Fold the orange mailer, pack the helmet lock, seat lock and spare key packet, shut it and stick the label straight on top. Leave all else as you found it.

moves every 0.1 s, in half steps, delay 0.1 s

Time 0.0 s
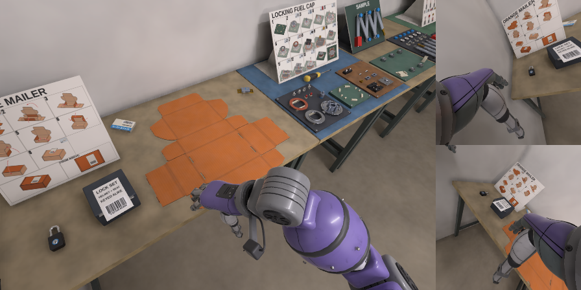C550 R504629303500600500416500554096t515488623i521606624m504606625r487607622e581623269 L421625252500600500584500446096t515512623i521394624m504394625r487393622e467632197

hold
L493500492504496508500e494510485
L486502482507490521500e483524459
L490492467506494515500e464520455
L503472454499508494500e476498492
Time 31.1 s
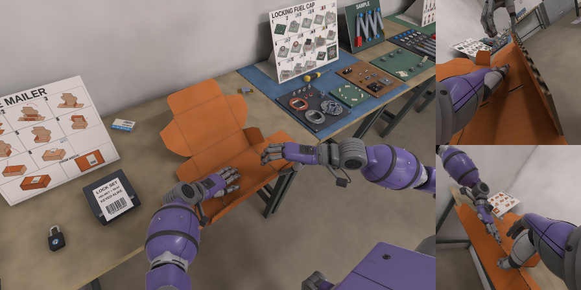C550 R553655357451586513416449521053t516516624i521582625m504585625r487584621e668633328 L507684346514598517433522429030t555396574i527357598m504346601r483356598e487617255

R597534555503512512500i500502500 Li500506506
R567522547501510508500i500502500
R527510521 Li500506506m500518517
R504504505500502500500 Lr500501501
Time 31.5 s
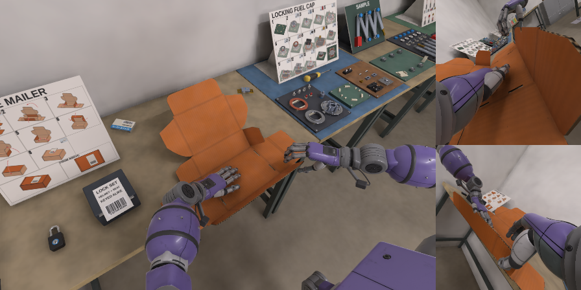C550 R571661365445582518422443525054t515513624i521581625m504582625r487582621e684619328 L508684346513598517433521429030t555396574i527357598m504346601r483356598e487617255

Lm500519517
R496502502t500502500i500498500m500498500r500498500
R484496518500494500500t500504500m500499500r500497500 Li500506506
R467488535500488500500t500511499i500494500m500497500r500496500
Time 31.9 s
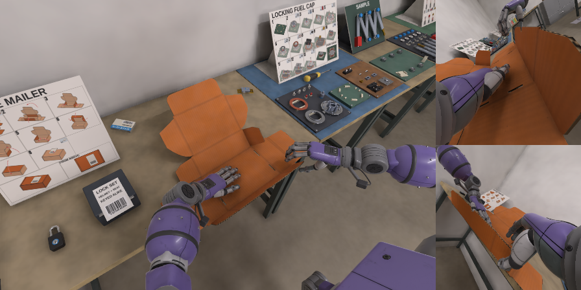C550 R571661365445582518422442526054t515512624i521581625m504582625r487582621e685619327 L507684346513598517433521429030t555396574i527357597m504346601r482355598e487617255

R463486537500484500500t500503500i500497500m500497500 L499528492485502509500m500520517
R470490525498484499500t500507500i500496500r500496500 L497528490i500505505
R477494517500484500500t500499500i500501500m500498500r500499500 Lr500501501
R477494517500484500500i500501500 Lm500520518
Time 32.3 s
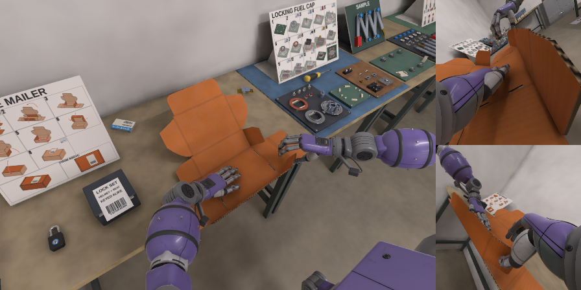C550 R565659371444582512420443518045t515517624i521577625m504578625r488577621e680612344 L507684346514598517433522429030t555396574i527357597m504346601r482356598e487617255

R478496518500484500500i500501500
R475494513501482506500 Lm501520518r501501502
R469490504500476513500 Lm501521519
R464488495500472520500t499502500
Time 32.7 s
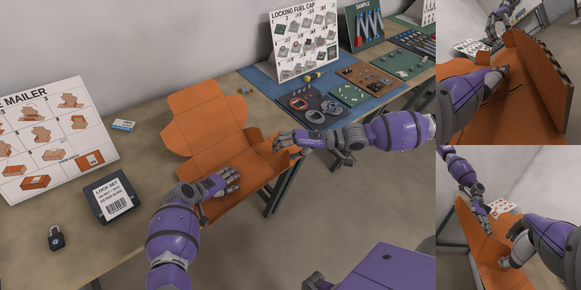C550 R560658374441581506420441508048t516515624i521577625m504577625r487577621e672600359 L507684346514598517433521429030t555396574i527357597m504346601r482355597e487617255

R462486481498468526500t499503500 Li500505506r500500501
R466488466498466529500 Lm501522519r500501501
R472492455495466529500t500504500 Lr500503503
R475502448495464526500 Li500505505r501505505
